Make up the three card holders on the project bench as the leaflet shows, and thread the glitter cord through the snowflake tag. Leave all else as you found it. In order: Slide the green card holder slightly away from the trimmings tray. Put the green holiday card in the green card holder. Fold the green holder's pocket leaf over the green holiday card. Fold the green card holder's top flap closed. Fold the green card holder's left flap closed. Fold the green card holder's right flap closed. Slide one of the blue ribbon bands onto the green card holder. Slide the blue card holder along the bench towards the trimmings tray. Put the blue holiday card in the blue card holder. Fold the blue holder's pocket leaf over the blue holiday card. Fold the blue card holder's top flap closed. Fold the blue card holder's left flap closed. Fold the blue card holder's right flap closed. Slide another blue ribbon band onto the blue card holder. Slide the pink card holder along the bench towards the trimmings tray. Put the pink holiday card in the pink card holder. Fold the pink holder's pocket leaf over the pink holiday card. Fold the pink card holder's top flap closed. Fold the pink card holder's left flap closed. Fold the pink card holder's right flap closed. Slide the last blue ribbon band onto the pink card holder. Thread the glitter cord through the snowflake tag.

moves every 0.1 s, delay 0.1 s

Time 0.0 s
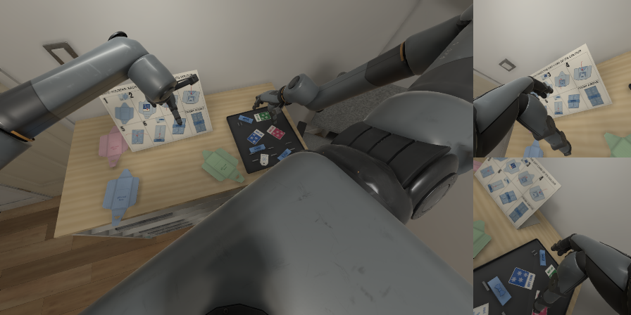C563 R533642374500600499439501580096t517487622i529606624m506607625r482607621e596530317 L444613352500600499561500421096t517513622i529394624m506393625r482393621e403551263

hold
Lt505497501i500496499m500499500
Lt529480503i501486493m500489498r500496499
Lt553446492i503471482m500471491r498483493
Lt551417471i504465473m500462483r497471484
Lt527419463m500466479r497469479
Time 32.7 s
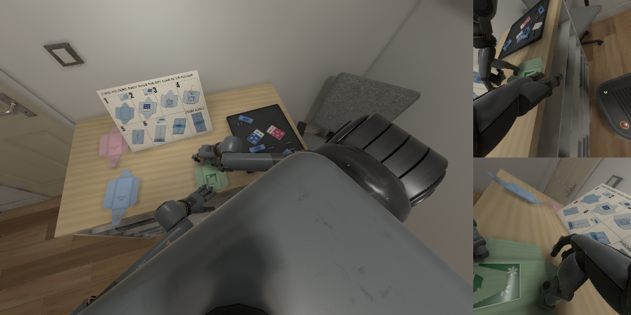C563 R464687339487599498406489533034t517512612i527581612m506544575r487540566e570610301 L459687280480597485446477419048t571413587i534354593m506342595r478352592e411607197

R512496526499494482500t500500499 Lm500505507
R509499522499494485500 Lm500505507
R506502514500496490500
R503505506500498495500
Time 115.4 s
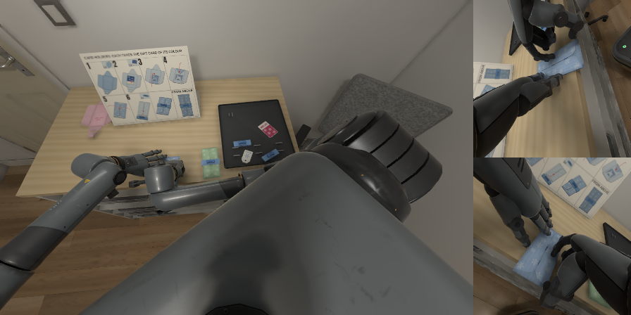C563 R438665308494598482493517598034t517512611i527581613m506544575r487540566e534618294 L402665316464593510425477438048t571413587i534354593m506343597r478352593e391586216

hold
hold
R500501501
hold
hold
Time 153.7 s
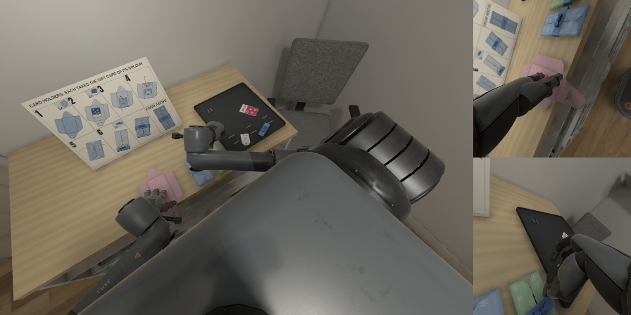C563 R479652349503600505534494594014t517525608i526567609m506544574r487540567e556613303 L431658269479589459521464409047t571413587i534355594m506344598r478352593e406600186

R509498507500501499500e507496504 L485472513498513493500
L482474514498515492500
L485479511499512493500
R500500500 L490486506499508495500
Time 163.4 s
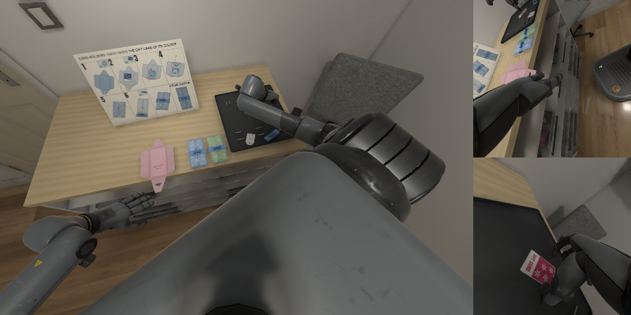C563 R538660397514599490572497569037t517510615i527583615m506544574r487540567e570602313 L404661264478596484444474421048t571413587i534354593m506343597r478352593e393573173

R499504503
R499504503500499500500
R499505501
R500505500
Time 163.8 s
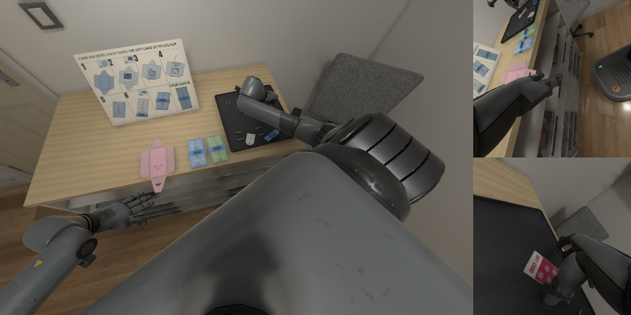C563 R538662398514598490571497571037t517510615i527583615m506544574r487540567e569602314 L404661264478596484444474421048t571413587i534354593m506343597r478352593e393573173

R500505500
R500505500
R500506500
R500506500
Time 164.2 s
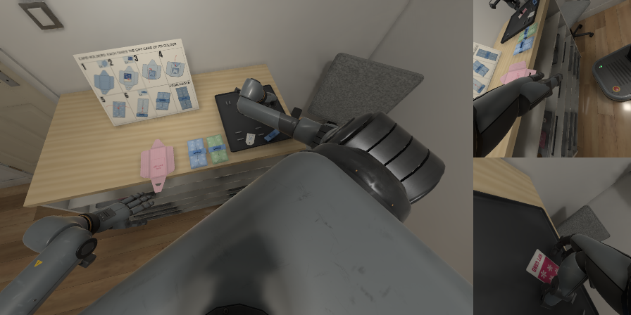C563 R538664398514598490571497571037t517510615i527583615m506544574r487540567e569603314 L404661264478596484444474421048t571413587i534354593m506343597r478352593e393573173

R500505500
R500500500
Rt501500500
hold
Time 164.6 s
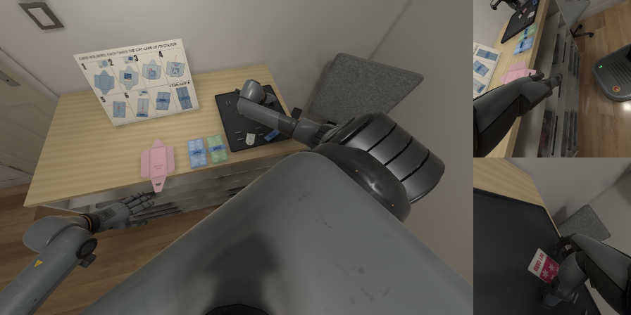C563 R538665398514598490571497571037t517510614i527583615m506544574r487540567e568603314 L404661265478596484444474421048t571413587i534354593m506343597r478352593e393573174

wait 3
R500502500
R500503500t500503496i500497496
R500504500t501505494i500495494
R500505500i500495494
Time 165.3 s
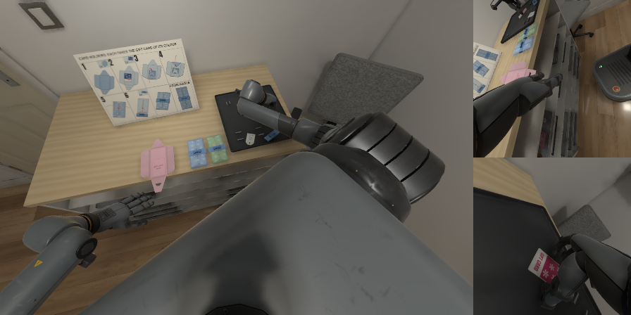C563 R538666398514598490571497571035t517511612i527581613m506544574r487540567e568603314 L404661265478596484444474421048t571413587i534354593m506343597r478352593e393573174

R500504500t500505497i500495497
R500503500i500499500
R500502500i500498499r500500499
R500503499t500505499i500495499m500500497r500500497
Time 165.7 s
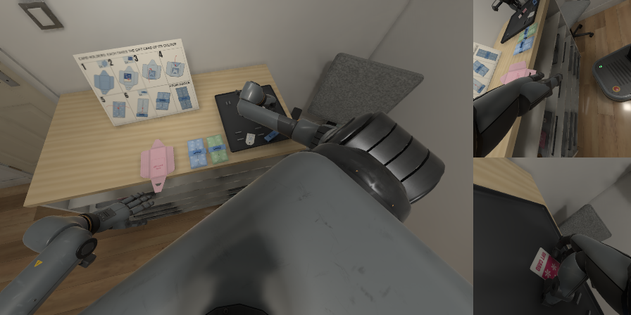C563 R538667398514599490571497571027t517516608i527576609m506544574r487540567e568603314 L404661265478596484444474421048t571413587i534354593m506343597r478352593e393573173

hold
Rm500500497r500500497
Rt501505500i500497500m500500497r500500497
Rm500500497r500500497
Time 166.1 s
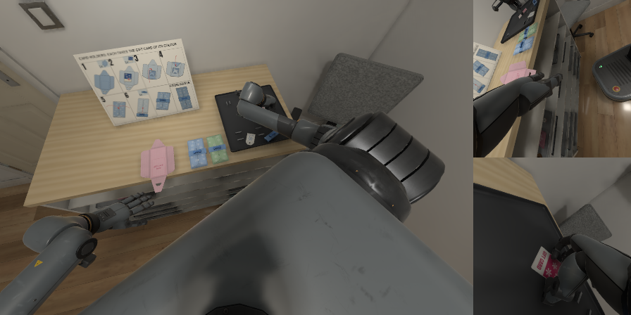C563 R538668398514599490571497571022t517519607i526572608m506544571r487540563e568603314 L404661265478596484444474421048t571413587i534354593m506343597r478352593e393573174

Rt500503500
R501500501t500499502i500502503m500499500r500500501
R501498501t500493505i501508506m500500504r500500503
R501494501t500489506i501510506m500500506r500500505
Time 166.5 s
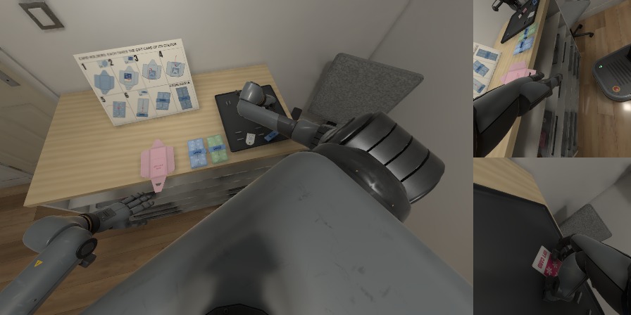C563 R538667398514599490571497571019t517521608i526570609m506543569r487540562e568603314 L404661265478596484444474421048t571413587i534354593m506343597r478352593e393573174

R501492500t500490504i501512506r500500504
R501490500t500493503i501510504
R501489500i501504502
R501489500t500499501
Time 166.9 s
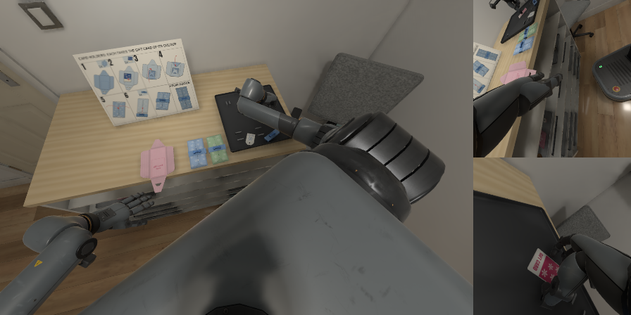C563 R538664398514599490571497571037t517510614i527584616m506544575r487540566e568603314 L404661264478596484444474421048t571413587i534354593m506343597r478352593e393573173

R501490500
R501492501
R501496501
R500498500
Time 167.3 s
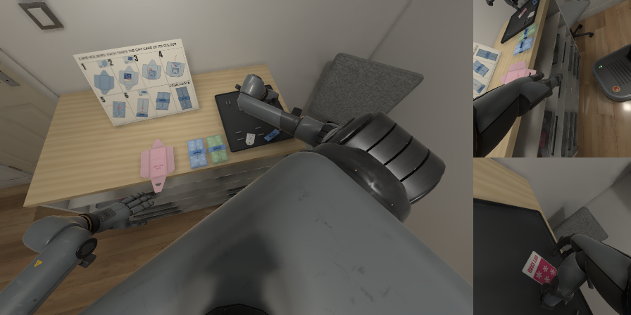C563 R538660398514598490571497571038t517510614i527584616m506544575r487540566e570602314 L404661264478596484444474421048t571413587i534354593m506343597r478352593e393573173

hold
hold
hold
R501502501
R501505501
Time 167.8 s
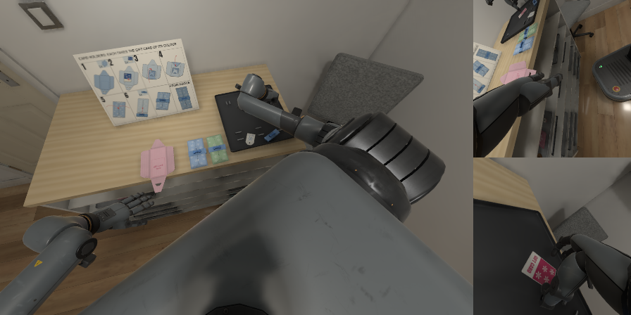C563 R538660398514598490571497571037t517510614i527584616m506544575r487540566e570602314 L404661264478596484444474421048t571413587i534354593m506343597r478352593e393573173

R501506501
R501506500
R501505500
R500505500500499500500
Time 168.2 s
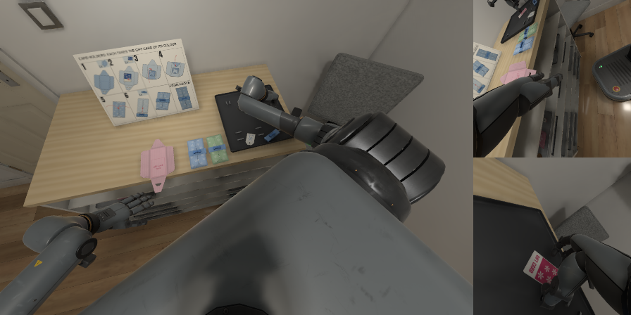C563 R539662398514598490571497571037t517510614i527584616m506544575r487540566e569602314 L404661264478596484444474421048t571413587i534354593m506343597r478352593e393573173

R500505500
R500506500
R500506500
R500505500
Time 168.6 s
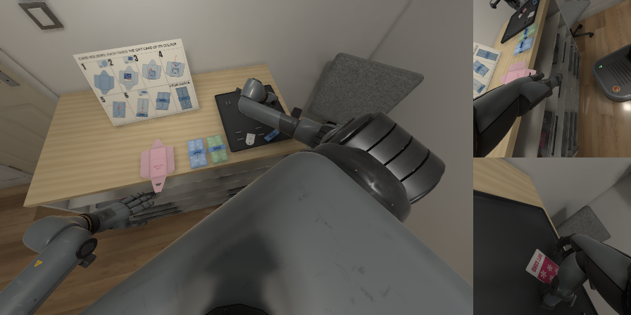C563 R539665398514598490570497571037t517510614i527584616m506544575r487540566e569603313 L404661264478596484444474421048t571413587i534354593m506343597r478352593e393573173

R500505500
R500500500
Ri500499499
hold
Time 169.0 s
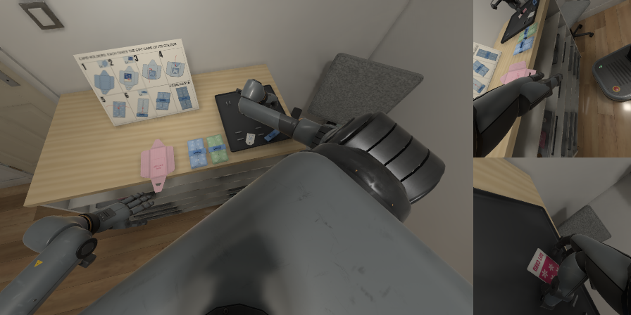C563 R539665399514598490570497571038t517509614i527584616m506544575r487540566e568603314 L404661265478596484444474421048t571413587i534354593m506343597r478352593e393573174

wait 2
Ri500500501
hold
R500501500
R500503500t500502498i500499498
R500504500t500505493i500496493
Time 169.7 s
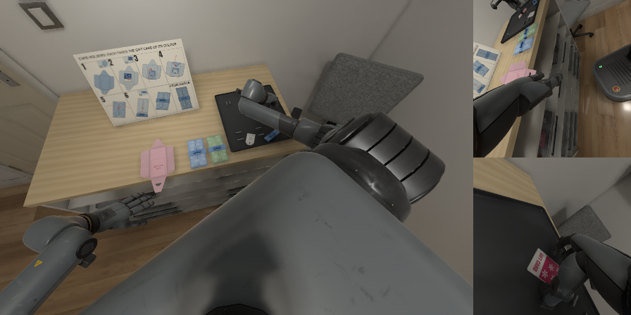C563 R539666399514598490570497571037t517509614i527583616m506544575r487540566e568603313 L404661265478596484444474421048t571413587i534354593m506343597r478352593e393573173

R500505500
R501505501t501505496i500495496
R500503500t500504499i499495499
R500502499t500502500i500497499m500500499
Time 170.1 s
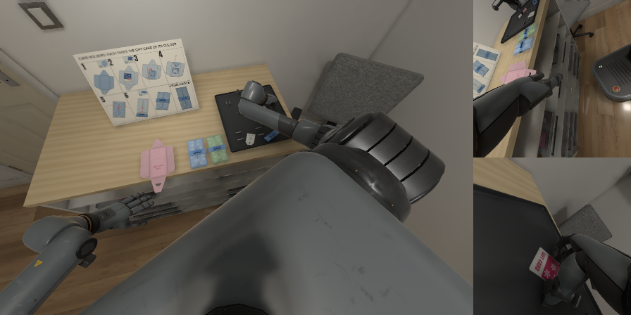C563 R539667399514598490570497571029t517515608i527578609m506544575r487540566e568603313 L404661264478596484444474421048t571413587i534354593m506343597r478352593e393573173

R500503499t500504499i500495498m500500497r500500497
hold
Rt500505499m500500497r500500497
Rm500500497r500500497
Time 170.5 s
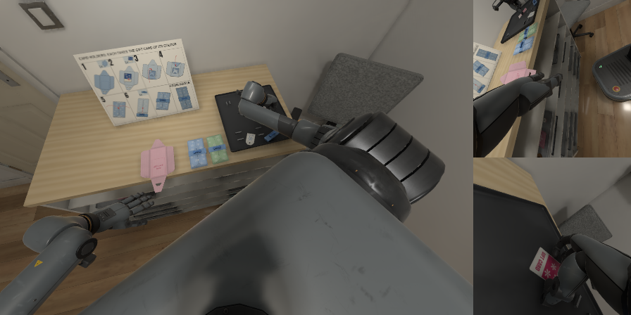C563 R539667399514599490570497571029t517516608i527578609m506544572r487540564e568603314 L404661265478596484444474421048t571413587i534354593m506343597r478352593e393573174

Rm500500497r500500497
hold
R500501500m500500497r500500497
R500500500
R500497500
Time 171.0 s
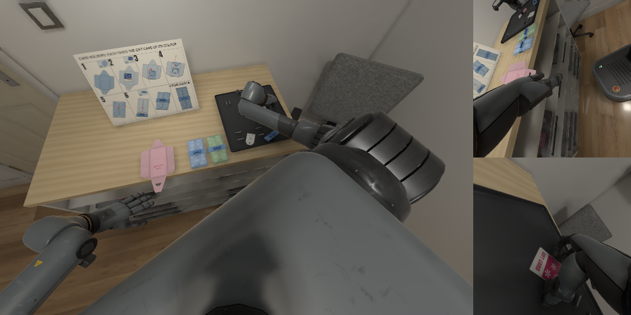C563 R539667399514598490570497571029t517516608i527578609m506544568r487540560e568603313 L404661265478596484444474421048t571413587i534354593m506343597r478352593e393573173

R500493500t502504500m500500497r500501498
R497488498500499500500
R492483494500497500500
R482482489500491500500t501505499m500501498r500501499
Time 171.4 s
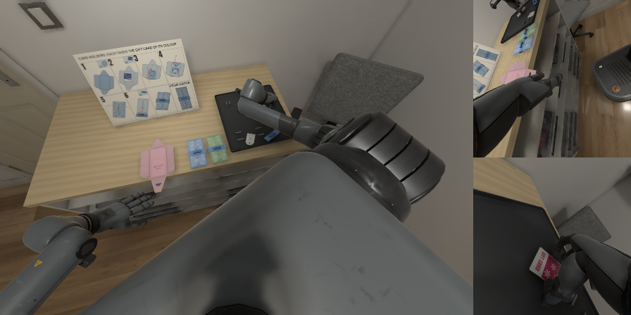C563 R538664398514599490569497572029t517516608i527578609m506544565r487541558e568603313 L404661264478596484444474421048t571413587i534354593m506343597r478352593e393573173

R473485483500485500500
R465490478499479500500
R460495476499475499500e509498496
R457497475500474500500e508497498
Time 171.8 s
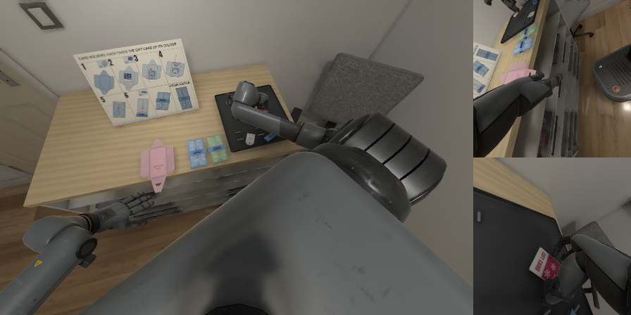C563 R525658390516598494548497588029t517516608i527578609m506545563r487542557e572603310 L404661264478596484444474421048t571413587i534354593m506343597r478352593e393573173

R457498474500474500500e505498498
R457498475500474500500e502499499
R456499475499474500500e500499501
R457499475499474501500e499499503
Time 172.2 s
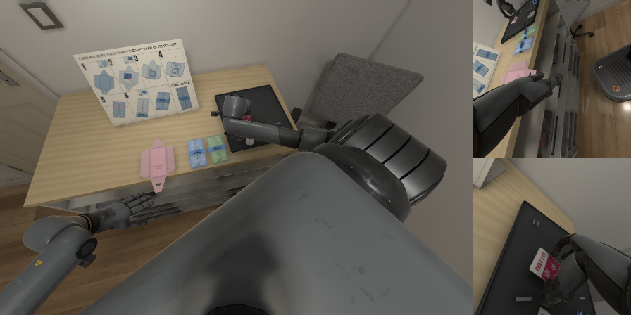C563 R506657379518598501510497599029t517516608i527578609m506545563r487542557e574602310 L404661264478596484444474421048t571413587i534354593m506343597r478352593e393573173

R457499475500474501500e497499504
R456500474500474500500e494499506
R456500474499474500500
R456500475499474501500
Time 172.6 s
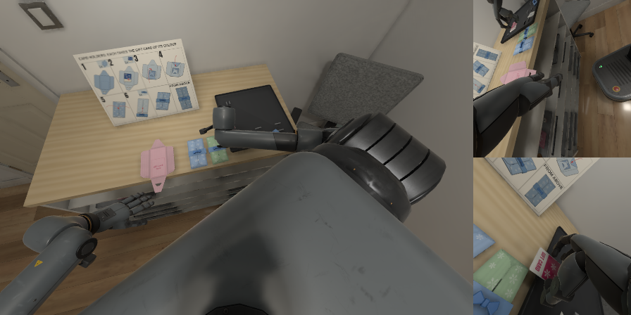C563 R486657368517598508470497595029t517516608i527578609m506545563r487542557e572602312 L404661264477596484444474421048t571413587i534354593m506343597r478352593e393573173

R456500475500474501500
R455500474500473501500
R455501474499474500500e483498513
R456501475499474500500
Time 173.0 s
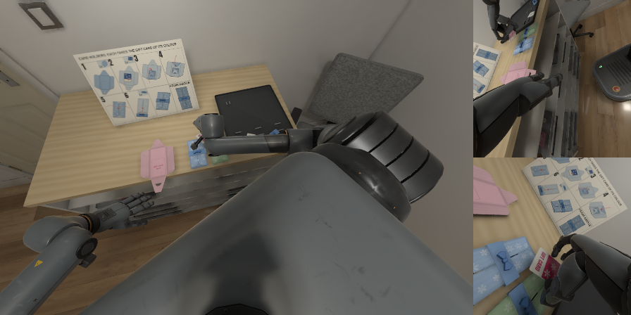C563 R466657356512598514434497575029t517516608i527578609m506545563r487542557e567603315 L404661264477596484444474421048t571413587i534354593m506343597r478352593e393573173

R455501475499474500500
R456501475499474501500
R456501475500474501500
R456502474500474500500
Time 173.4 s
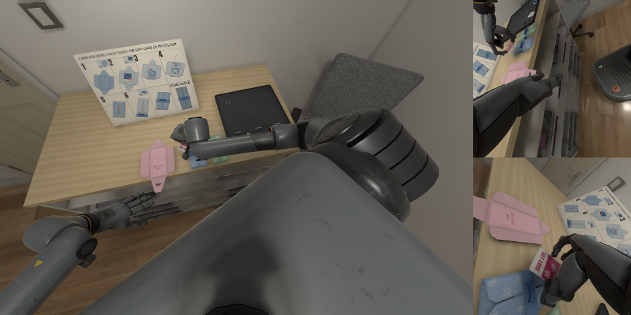C563 R446657345506598517410498544029t517516608i527578609m506545563r487542557e557602321 L404661264478596484444474421048t571413587i534354593m506343597r478352593e393573173

R455503474499474500500e466492515
R456503475499475500500e464489514
R457503475499475501500e463489511
R462505478499479501500e465490507
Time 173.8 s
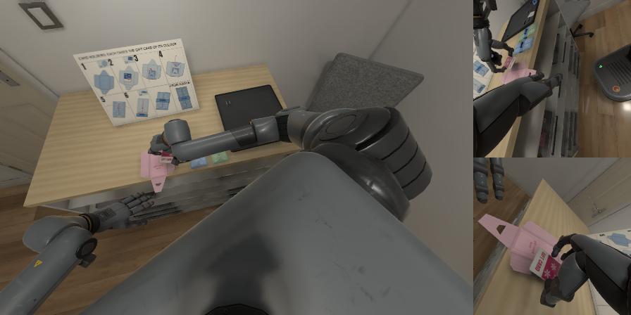C563 R426659333499598518400498506029t517516608i527578609m506545563r487542557e542599326 L404661264477596484444474421048t571413587i534354593m506343597r478352593e393573173

R470508482500484500500
R480508488500490500500
R490507494499496501500
R497505498499499501500
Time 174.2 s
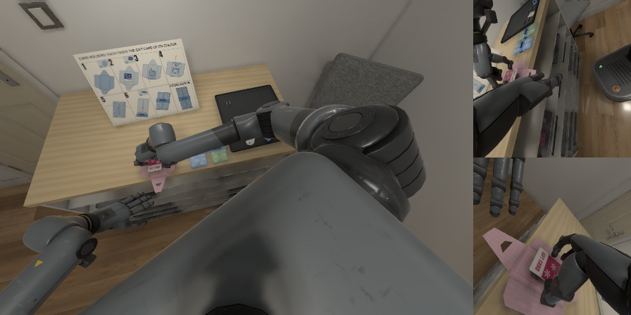C563 R415662327495598517401498484029t517516608i527578609m506545563r487542557e528595328 L404661264478596484444474421048t571413587i534354593m506343597r478352593e393573173

hold
hold
hold
R502501499 L501502501
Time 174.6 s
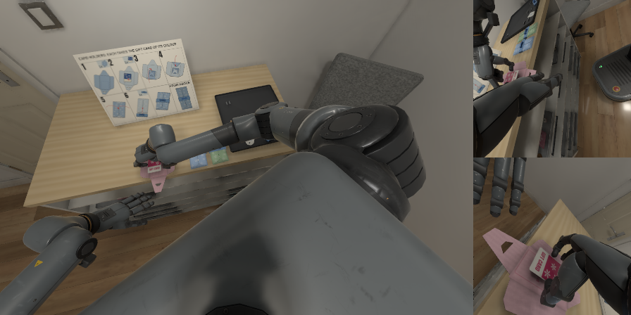C563 R414663326495598517401497484029t517516608i527578609m506545563r487542557e527596327 L404661264478596484444474421048t571413587i534354593m506343597r478352593e393573173

R503502498t502510498i499489498m500500501r500500501 L503504502
R505504497t502518495i498483495m500500502 L505507503
R506506495t503523493i498478492m500500501 L507510504
R506507495 L509512505
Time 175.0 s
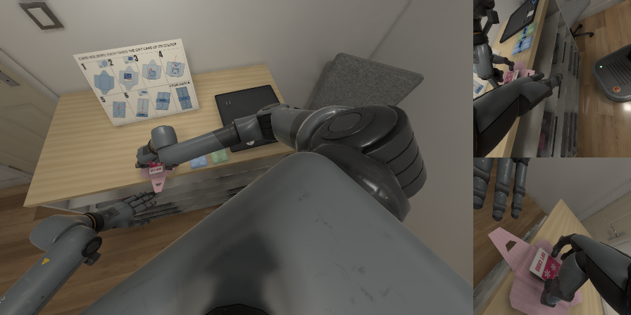C563 R416664325495598517401497484028t516516608i527578610m506545565r487542558e529597327 L405664266478596484444474421048t571413587i534354593m506343597r478352593e393575174

R504506497m500500499r500501499 L509512505
R502505499t505520493i498479492 L508511507
R500503500t504515496i499484495r500500499 L508509509
Rt501505499i499494499r500499500 L506505509
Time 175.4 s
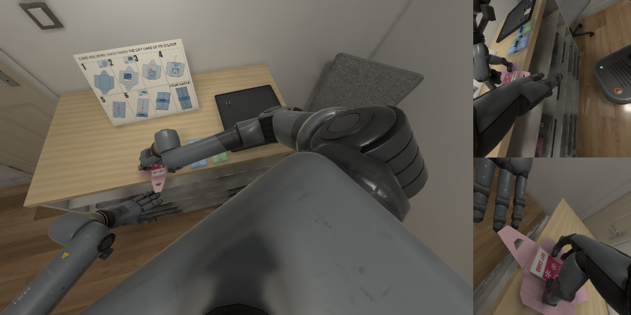C563 R417667324495598517401497484028t515517609i527578610m506545564r486543557e530598326 L409669268477596484444474421048t571413587i534354593m506343597r478352593e395581177

Rt500499500i500500501m500500501r500499501 L504502507500501500500
R500498500t500499500i500502502 L502501504
R500495500500501500500t500498500i500503503
R500491501499502500500t500494502i500504504m500500502r500500502
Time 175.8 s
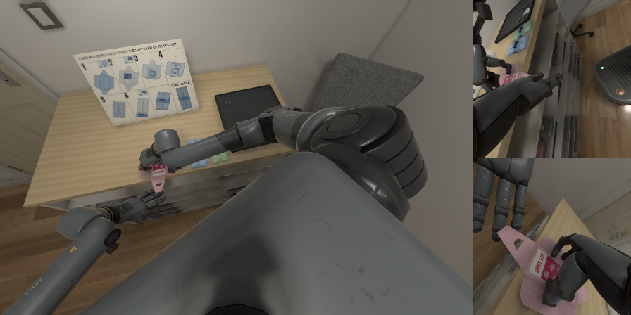C563 R417666324495598517401497484029t515516609i527579611m506545565r487542558e530598326 L410670271477596484444474422048t571413587i534354593m506343597r478352593e396585179

R499488504498504501500t501495502i500501501m500499505r500499505
R495486512496510504500t502497502i500499499m500500506r500499505
R492487520493516506500i500499498m500500506r500499505
R489491529490520507500m500500505r500499504
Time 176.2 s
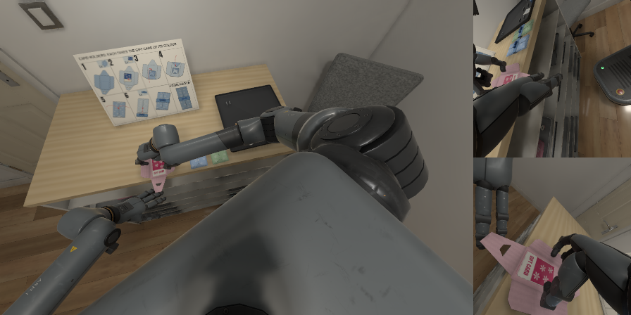C563 R415661328493599513400493496034t516511611i527580613m506544570r487541562e531598326 L410670271477596484443474422048t571413587i534354593m506343597r478352593e396585179

R486496535489522507500r500499504
R487502535491521507500m500500502
R489506531492518507500m500500501
R493510523495512505500m500500501
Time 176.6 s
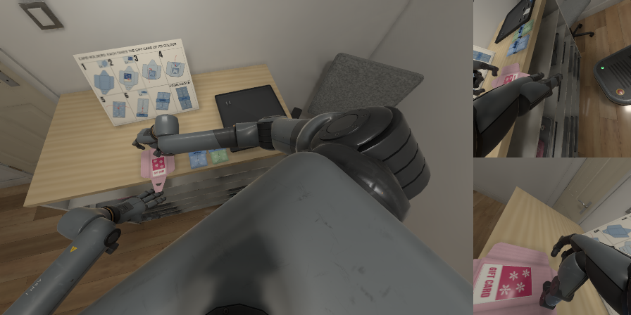C563 R410660342484599501405485529034t517512611i527581612m506544574r487540567e528602322 L410670271477596484443474422048t571413587i534354593m506343597r478352593e396584179

R496513514498506502500
R499512506499503501500
R500509502
R500506500
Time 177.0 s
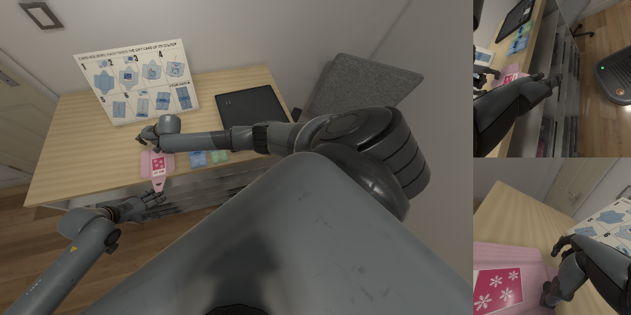C563 R408665347481598498409483538034t517512611i527581612m506544575r487540567e525603318 L410670271477596484444474422048t571413587i534354593m506343597r478352593e396585179

R500504500
hold
hold
L499499505
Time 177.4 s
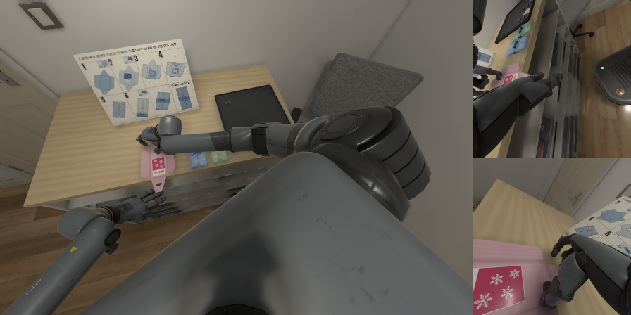C563 R408666347481598498409483538034t517512611i527581612m506544575r487540567e524604318 L410670271477596484444474422048t571413587i534354593m506343597r478352593e396585179

L498497510
Rt501500500 L498491511
L498484511
L498479511
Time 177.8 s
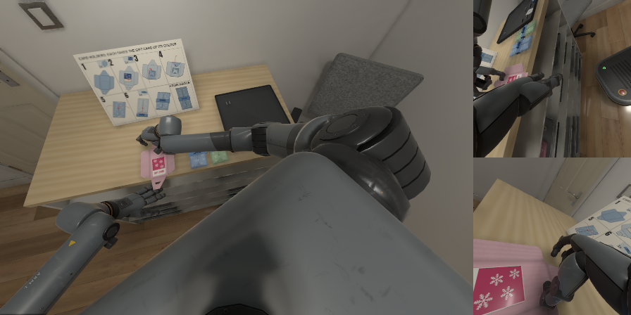C563 R408666347481598498409483538034t517512611i527581612m506544575r487540567e524604318 L410667275477596484443474422048t571413587i534354593m506343597r478353593e395585182

L498478511
L496479513
L495483517
L494488521
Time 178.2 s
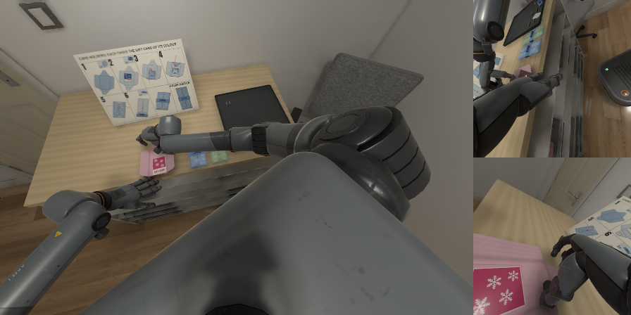C563 R408666347481598498409483538033t518513610i527581612m506544575r487540567e524604318 L408658280477596484443474422048t571413587i534354593m506343597r478353593e392583185

L493492523500499499500r500499499
Rt500499500 L492500522
L491508519
Rt499499500 L490515512
